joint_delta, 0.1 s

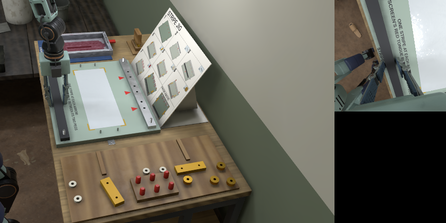R joints -46 37 -23 137 59 16 59, 320 134 41, 0 0 -100, 100 1 0, 40. Torso joints 429. Base. Camera 241 -1023 943, 32 71 -63, 94 -32 12

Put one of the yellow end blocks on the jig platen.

R474486472503477517525500
